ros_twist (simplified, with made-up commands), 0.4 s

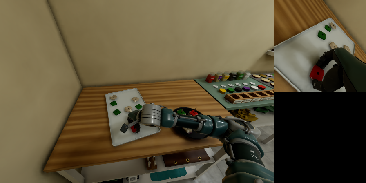R 456 -90 879, -1 0 -100, 96 29 -1, 35, tips 15 21 124, 24 71 125, 6 71 125, -10 40 65, -21 39 59. Base. Head -14 37. Camera 137 -25 1373, 77 -19 -61, -25 -97 0

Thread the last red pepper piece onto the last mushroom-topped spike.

twist: {linear: {x: 0.000, y: -0.001, z: 0.025}, angular: {x: 0.00, y: 0.00, z: 0.00}}
gripper: {position: 0.019}
thumb: {thumb_x: 0.001, thumb_y: 0.004, thumb_z: 0.000}
index: {index_x: -0.003, index_y: -0.006, index_z: -0.002}
middle: {middle_x: 0.000, middle_y: -0.005, middle_z: -0.002}
ring: {ring_x: 0.000, ring_y: 0.000, ring_z: -0.009}
little: {little_x: -0.001, little_y: 0.000, little_z: -0.008}
cmd_vel: {linear: {x: 0.000, y: 0.000}, angular: {z: 0.000}}
head: {pan: 0.00, tilt: 0.00}
